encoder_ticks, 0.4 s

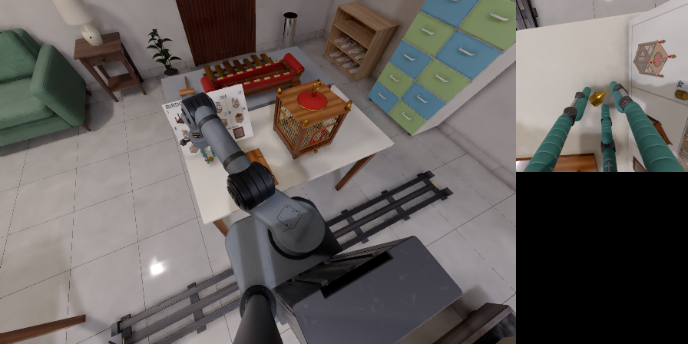R joints -28 18 74 67 -12 45 53, 647 160 22, -1 0 -100, 81 58 0, 46. Torso joints 776. Base. Camera 1 142 873, 45 -20 -87, -41 -91 0
1725,2250,2892,2813,1917,2563,2650,46,776,0,0,2048

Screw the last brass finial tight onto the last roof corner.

1723,2254,2895,2819,1923,2547,2649,46,776,0,0,2048
